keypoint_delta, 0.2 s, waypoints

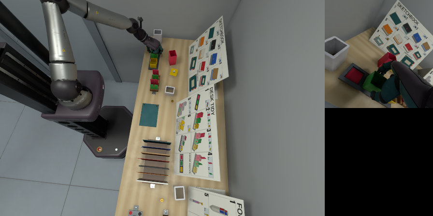R -42 815 727, 1 100 1, 99 -1 -11, 49, tips 15 15 125, 24 79 126, 6 79 125, -10 41 65, -22 40 58. Base. Camera 881, 1 93 36, 100 -1 0

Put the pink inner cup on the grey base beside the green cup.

R520460500496500500504500500t500500500i500500500m500500500r500500500l501499501 B500500500
